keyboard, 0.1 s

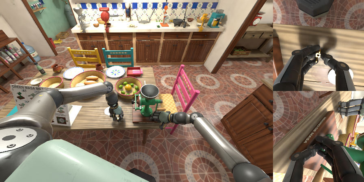R 127 737 399, -66 66 37, -58 -75 32, 0, tips 0 -4 141, 23 2 146, 0 9 148, -23 2 146. L -149 764 412, 5 100 -8, -100 5 -2, 9, tips 0 13 144, 23 -5 145, 0 -14 146, -23 -6 146. Base. Camera 782, 0 73 68, 100 0 0

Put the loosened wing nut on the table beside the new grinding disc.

L> x9 thumb 0 3 1 index 0 -1 0 middle 0 -4 1 ring 0 -1 0
